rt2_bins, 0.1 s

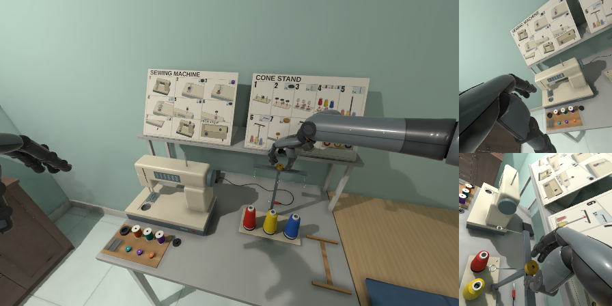R 657 -225 322, 0 -1 -100, 74 67 0, 37, tips 17 20 123, 26 73 125, 6 73 124, -13 40 66. L 359 299 519, 6 -4 -100, -100 -7 -5, 96, tips 17 13 122, 29 -106 123, 6 -107 125, -18 -107 121. Base. Head -3 34. Camera 138 -5 729, 83 -4 -56, -5 -100 0

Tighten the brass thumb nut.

0 128 128 128 128 128 164 158 128 128 128 128 128 128 128 128 128 128 128 128 128 128 128 128 128 128 0 128 128 128 128 128 128 128 128 128 128 128 128 128 128 128 128 128
